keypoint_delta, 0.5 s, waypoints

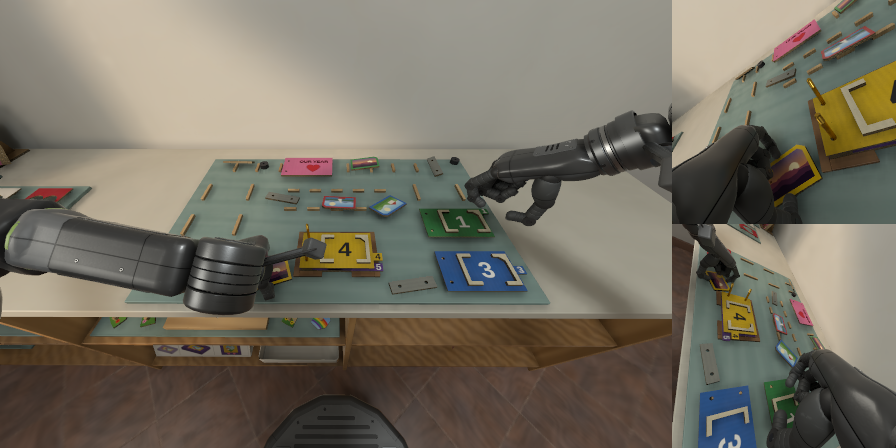R 266 275 265, 0 100 -1, -76 0 64, 18, tips 17 24 106, 17 70 108, 6 44 74, -10 40 66, -21 39 59. L -139 412 223, 0 100 0, 33 0 -94, 30, tips 16 -16 108, 16 -78 108, 6 -43 69, -10 -40 61, -21 -40 55. Base. Head 0 36. Camera 420, 0 75 66, 100 0 0

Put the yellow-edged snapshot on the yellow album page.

R500500500504500497497500503t500500500i500499500m500500500r500500500l500500500 L500493500494500514504500486t499498500i501504499m501499496r500499497l500499497 B500500500
